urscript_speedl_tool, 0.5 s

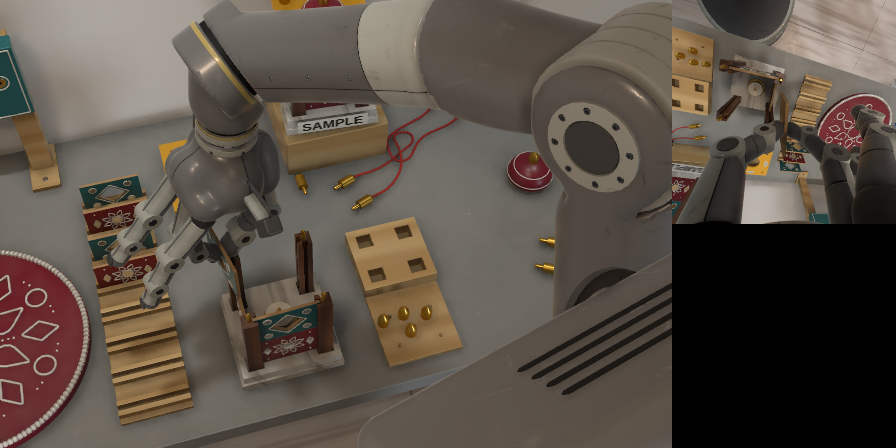R -121 889 594, -11 99 -5, -87 -12 -48, 0, tips 0 -10 175, 30 96 176, 0 10 178, -30 108 170. Base. Camera 1931, 1 82 57, 100 -1 0

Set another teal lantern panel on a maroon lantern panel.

speedl(in_tool([0.019, -0.020, 0.000, 0.01, -0.04, 0.39]), a=5)
rq_move(255)
set_thumb([0.000, 0.000, 0.000])
set_index([0.000, 0.000, 0.000])
set_middle([0.000, 0.000, 0.000])
set_ring([0.000, 0.000, 0.000])
set_base([0.000, 0.000, 0.000])
